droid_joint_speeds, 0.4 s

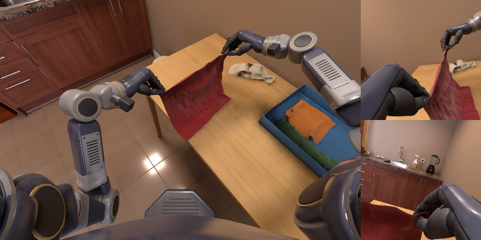R joints 54 71 -80 70 126 -42 -38, 633 -178 1116, 17 60 -79, 77 42 49, 0, tips 14 48 121, 22 55 125, 4 54 125, -13 49 121, -27 51 109. L joints 22 11 -21 127 40 -78 1, 446 67 1117, 23 -53 -81, -86 27 -42, 0, tips 18 -44 125, 22 -53 126, 5 -43 124, -13 -47 122, -28 -49 110. Torso joints 677. Base. Head 0 60. Camera 100 -1 1521, 50 0 -87, 0 -100 0

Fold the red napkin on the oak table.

[-0.01, 0.01, 0.00, 0.01, -0.01, 0.02, 0.03, 1.00, 0.000, 0.000, 0.000, 0.000, 0.000, 0.000, 0.000, 0.000, 0.000, 0.000, 0.000, 0.000, 0.000, 0.000, 0.000, 0.02, 0.10, 0.03, -0.02, 0.06, -0.07, 0.03, 1.00, 0.000, 0.000, 0.000, 0.000, 0.000, 0.000, 0.000, 0.000, 0.000, 0.000, 0.000, 0.000, 0.000, 0.000, 0.000, 0.000, 0.000, 0.000, 0.000, 0.00, 0.00]
